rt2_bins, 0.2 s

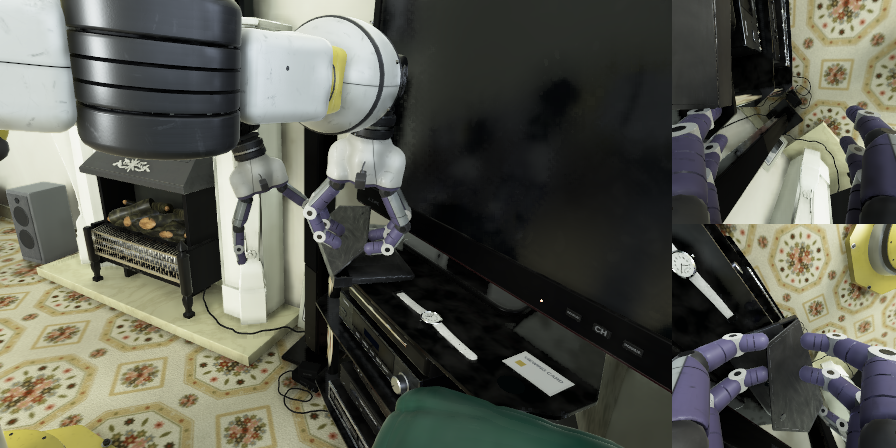R 790 96 83, -6 12 -99, -95 29 10, 46, tips 30 -35 212, 29 37 211, -29 37 211, -29 -37 212. L 643 377 -10, 29 -3 -96, -95 -13 -29, 202, tips 29 117 235, 29 -117 234, -29 -117 235, -29 117 234. Camera 617 -678 413, 16 93 -34, 99 -16 3

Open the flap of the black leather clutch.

0 129 127 128 118 121 155 198 128 128 128 128 128 128 128 128 128 128 128 128 145 141 139 129 132 118 0 128 128 128 128 128 128 128 128 128 128 128 128
